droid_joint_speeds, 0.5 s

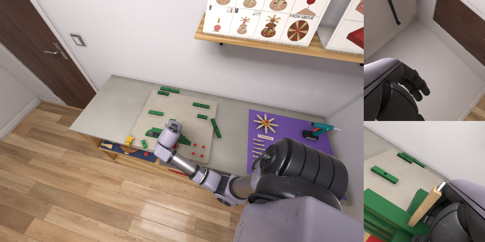R joints 1 -2 103 -36 -85 73, 442 -358 165, 14 2 -99, 28 -96 2, 22, tips 16 28 124, 22 65 125, 5 65 125, -12 43 55, -28 40 50. L joints -14 9 135 0 -40 0, 478 295 345, 69 8 -72, -73 12 -67, 42, tips 15 -18 124, 23 -76 125, 5 -75 125, -13 -76 122, -34 -76 109. Torso joints 645. Base. Head -60 58. Camera 194 -60 894, 27 -46 -84, -87 -50 0

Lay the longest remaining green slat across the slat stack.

[0.00, 0.00, 0.00, 0.00, 0.00, 0.00, 0.67, 0.001, -0.013, 0.000, 0.000, 0.016, 0.001, 0.000, 0.014, -0.001, 0.000, 0.000, 0.000, 0.000, 0.000, 0.000, 0.00, 0.00, 0.00, 0.00, 0.00, 0.00, 0.56, 0.000, 0.000, 0.000, 0.000, 0.000, 0.000, 0.000, 0.000, 0.000, 0.000, 0.000, 0.000, 0.000, 0.000, 0.000, 0.000, 0.000, 0.000, 0.000, 0.00, 0.00]
